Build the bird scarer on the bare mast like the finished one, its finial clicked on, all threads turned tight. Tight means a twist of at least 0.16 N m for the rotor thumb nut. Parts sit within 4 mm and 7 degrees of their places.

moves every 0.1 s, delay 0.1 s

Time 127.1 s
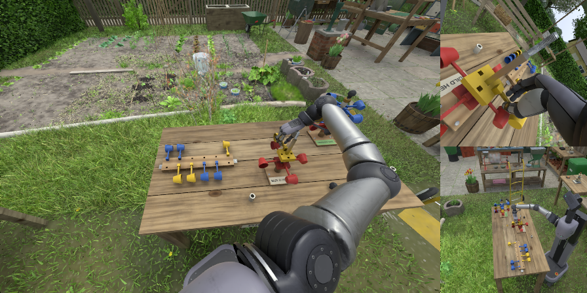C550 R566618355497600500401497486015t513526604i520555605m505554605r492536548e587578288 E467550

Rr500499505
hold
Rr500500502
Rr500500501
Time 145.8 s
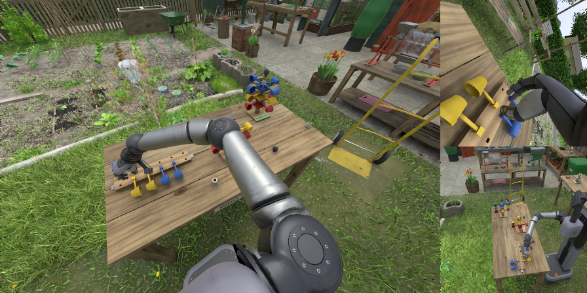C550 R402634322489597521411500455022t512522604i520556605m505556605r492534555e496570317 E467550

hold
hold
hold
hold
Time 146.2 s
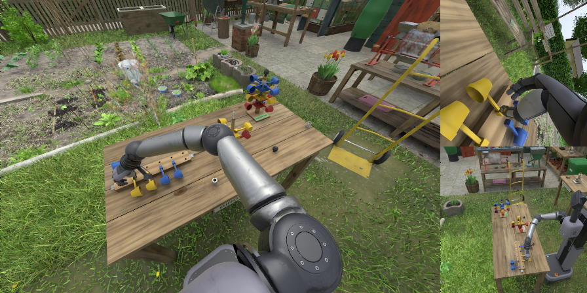C550 R401638321489597521412500453022t512522604i520556605m505556605r492534555e495572317 E467550

hold
hold
R501499499
hold
R501499500
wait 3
R501506498
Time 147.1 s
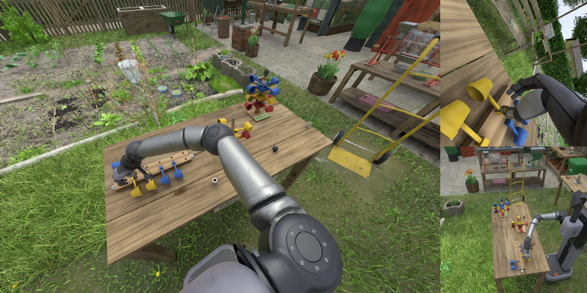C550 R401638321489597521412500453022t512522604i520556605m505556605r492534555e495572317 E467550

R501514498500500499500t500503500i500498500m500498500
R502521498t501505499i499499500m500499500e498514498
R501525498t500502500i500498500m500498500e498519498
R501524498t500504499i499499500e498518498
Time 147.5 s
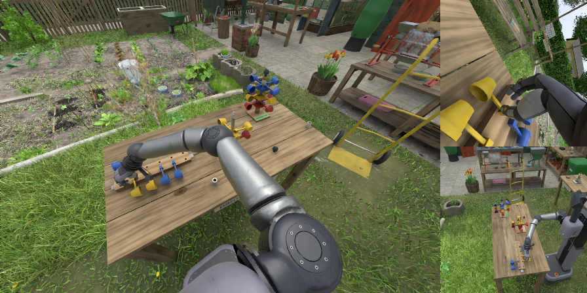C550 R401642321489597521412500453018t513525604i520555605m505555605r492534555e495575317 E467550

R501520498t500500501i500499500
R500512499t500504499i500499500m500498499
Rt500498500i500501500m501500500
Ri500500501
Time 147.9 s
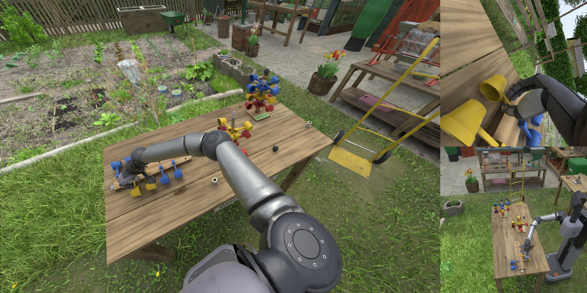C550 R402647321489597521411500453014t513527604i520554605m505554605r492534555e494578316 E467550

Rt500502501i500497501m500497501
Rt500503500i500496500
Rt500504500i500494499m500495500
Rt500504500i500494500m500495500
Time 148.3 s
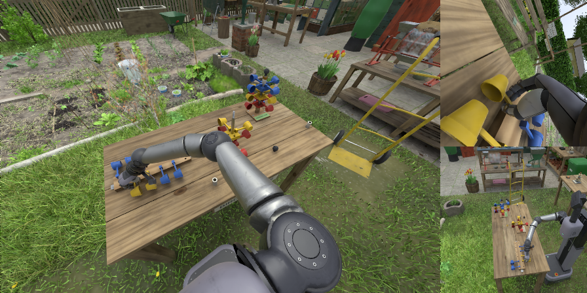C550 R402648321489597521411500453011t513528604i520551606m505551605r492534555e494578316 E467550

Ri500495500m500495500
Rt500503500i500495500m500495500
Rt500504500i500494500m500494500
Rt500504499i499497499m500498499
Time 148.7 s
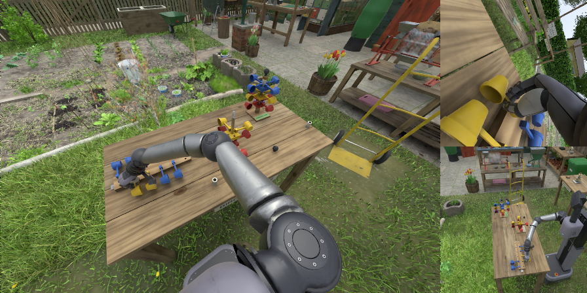C550 R402648321489597521412500453004t513530605i520546606m505547606r492534555e494578316 E467550

Rt501510497i499496498m499496497r500500498
R501500499t502515494i498494497m499494496
R501499499r500500497
R500495499t502514494i498492497m500492496
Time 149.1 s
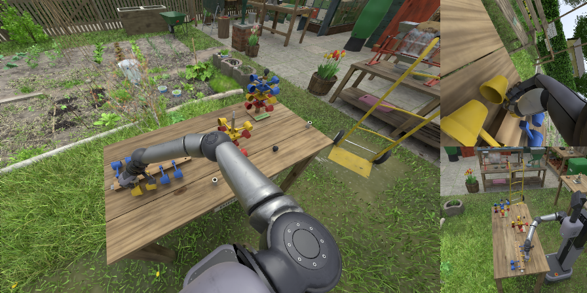C550 R402648321489597521412500453002t513532604i520545606m505546605r492534553e494578316 E467550

R500489499t502514495r500500498
R500484499r500500498
R500480499
R500477499r500500498
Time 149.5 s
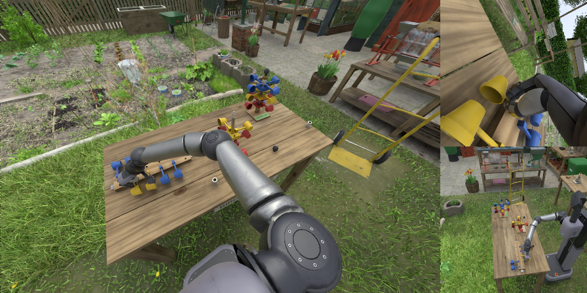C550 R402645321489597521412500453001t513531604i520545605m506546605r492534551e495575316 E467550

R500476499
R500481499m499493497r500500498
hold
hold
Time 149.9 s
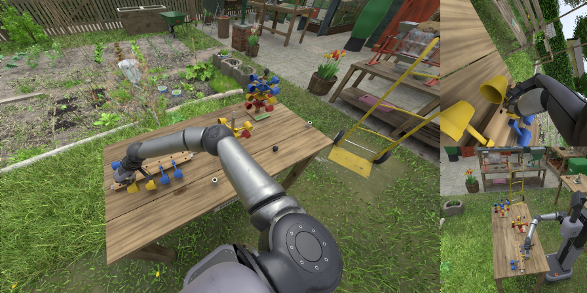C550 R402638321489597521412500453001t513531604i520545605m506546605r492534549e495572317 E467550

Rr500501499
hold
hold
R502491499
R507483501499500500500r499501499
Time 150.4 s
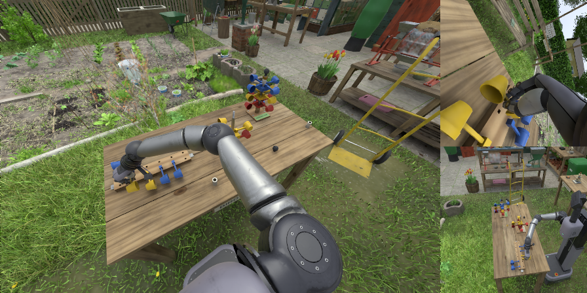C550 R402638321489597521412500453001t513531604i520545605m505545605r492535548e496571317 E467550

R521477505
R538475510
R557475516499499500500e559483518
R570475520498499500500e572486517
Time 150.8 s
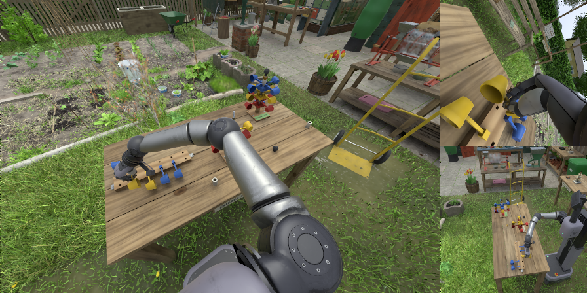C550 R411630323489597520412500453001t513531604i520545605m505545605r491536547e506566321 E467550

R578476522e578492513
R581476522497499499500
R583477522497499499500
R583477523497499499500
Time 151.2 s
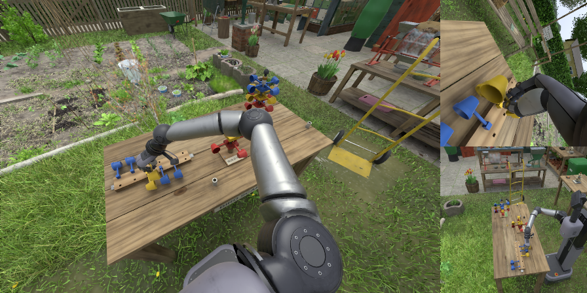C550 R432625330489598518412499453001t513531604i520545605m505545605r491536547e530564324 E467550

R583478523496499500500
R583479524495500500500
R583481524495500500500e567510477
R584483524494501500500
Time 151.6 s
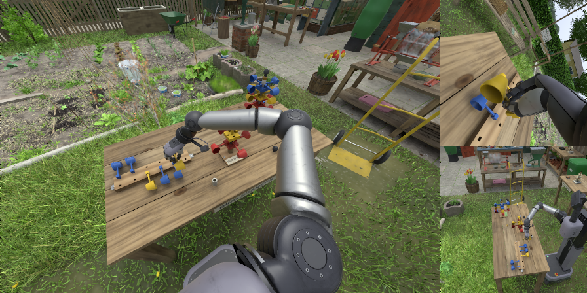C550 R457618337489598514412497453001t513531604i520545605m505545605r491536547e552564319 E467550

R584484525494502500500
R584483525494502499500
R584481525495502499500
R583480525496501499500
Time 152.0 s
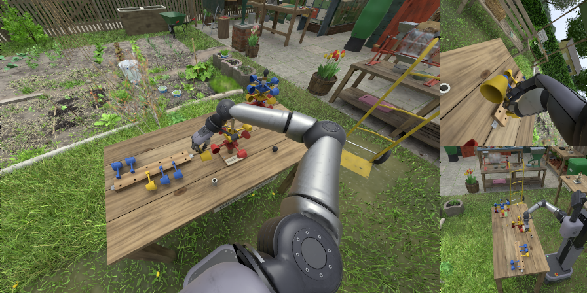C550 R483614345489599508411494454001t513531604i520545605m505545605r491536547e568567310 E467550

R582480525497501500500
R578481525497500500500
R565489524
R548498524498500500500
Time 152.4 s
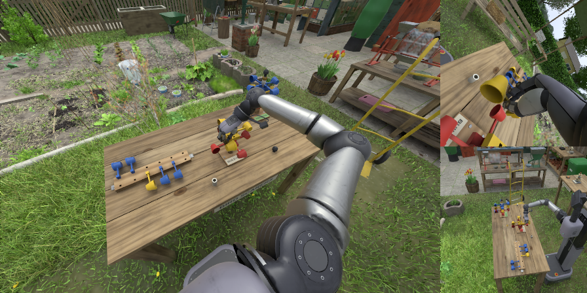C550 R508608352489599505411492456001t513531604i520545605m505545605r491536547e576568303 E467550

R527508521
R512513518
R503511512
R499506507500500499500
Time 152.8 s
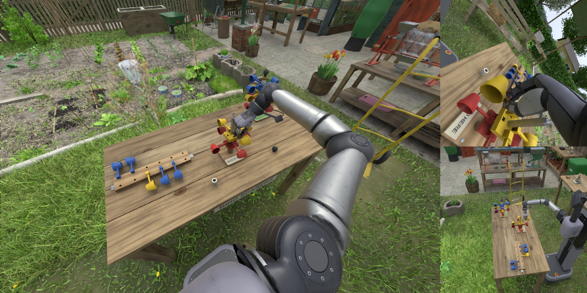C550 R517610359488599503411491456001t513531604i520545605m505545605r491536547e574568305 E467550

R499502502
hold
hold
hold
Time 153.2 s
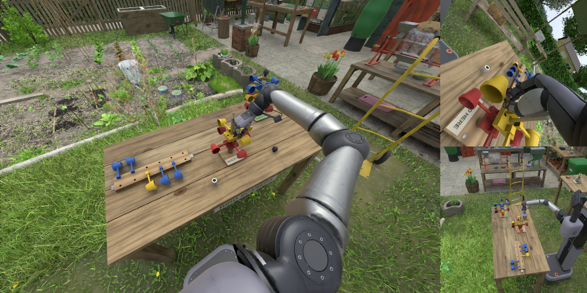C550 R517611360489599503411492456001t513531604i520545605m505545605r491536547e574568305 E467550

hold
hold
R498499499
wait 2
R498500500
R498502501500500501500
R498503501
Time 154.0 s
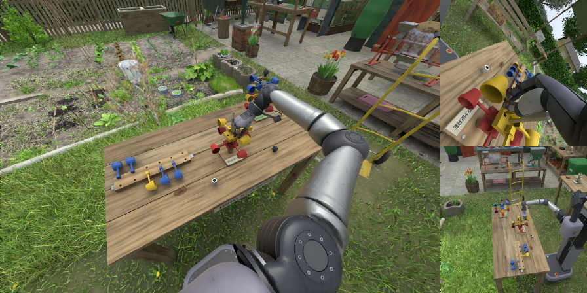C550 R517611360489599503411491456001t513531604i520545605m505545605r491536547e573568306 E467550

R498504500
R499504499
R499504499
R499504499i499493498m499493496
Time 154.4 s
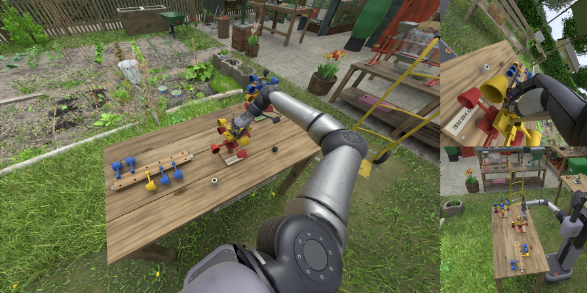C550 R517613360488599503411491456001t513531604i520545605m505545605r491536547e573568306 E467550

R499504499501500500500
R499504499503500501500
R500505498505500502500
R500504498505500503500
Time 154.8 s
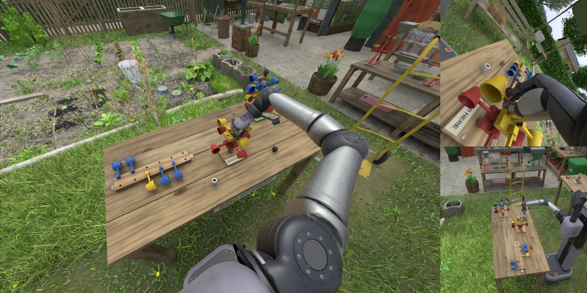C550 R516615360487599506411491455001t513532604i521545606m505545605r491536547e574569305 E467550

hold
hold
hold
hold
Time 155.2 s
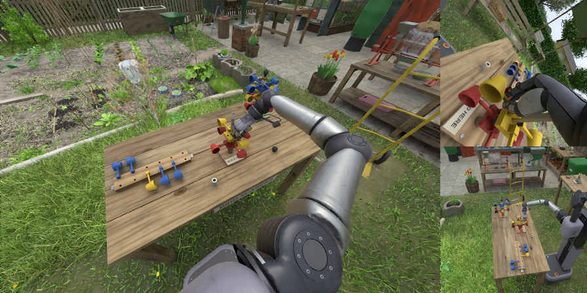C550 R517615360486599508411491455001t513531604i521545606m505545605r491536547e575569304 E467550

R499496500
R499493500
R499491500
R499490499
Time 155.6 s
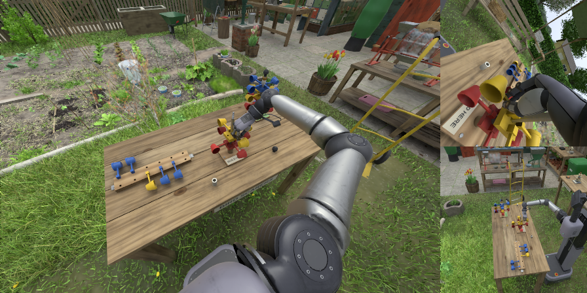C550 R517614360485599508411491455001t513531604i521545606m505545605r491536547e575569304 E467550

R499492499
hold
hold
hold
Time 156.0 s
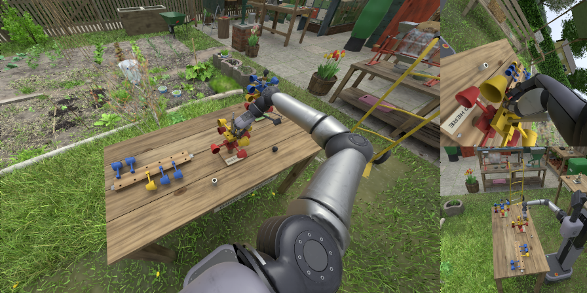C550 R516612360486599508411491455001t513531604i521545606m505545605r491536547e575569304 E467550

hold
R500499499497499498500
R500498500494498497500t500514494i498492496m500494497
R500498500491497496500
R500498501491497496500
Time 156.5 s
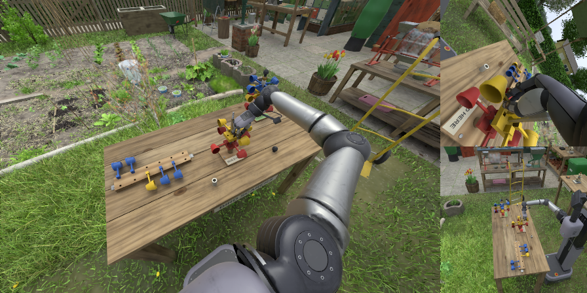C550 R517612360488599503412491454001t512531604i521544605m505546605r491536547e573568306 E467550

R500498500493497497500
hold
R500499499
hold
